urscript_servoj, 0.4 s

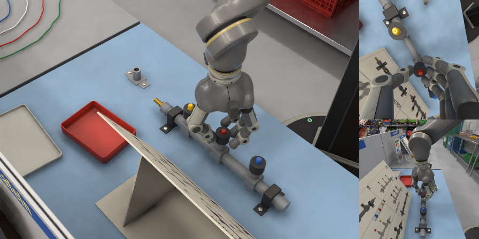R joints 50 54 31 81 -46 67 -161, 603 -315 103, -5 5 -100, -63 77 7, 27, tips 0 -24 175, 30 17 176, 0 26 178, -30 17 176. Torso joints 856. Camera 1212 -143 865, -60 -27 -76, -43 90 3
servoj([0.8771, 0.9406, 0.5410, 1.4061, -0.8103, 1.1746, -2.8027])
rq_move(210)
set_thumb([0.000, -0.024, 0.175])
set_index([0.030, 0.017, 0.176])
set_middle([0.000, 0.026, 0.178])
set_ring([-0.030, 0.017, 0.176])
set_torso([0.856])

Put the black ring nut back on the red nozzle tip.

servoj([0.8504, 0.9107, 0.4788, 1.4361, -0.7249, 1.1058, -2.4442])
rq_move(235)
set_thumb([0.000, -0.016, 0.172])
set_index([0.030, 0.016, 0.176])
set_middle([0.000, 0.013, 0.175])
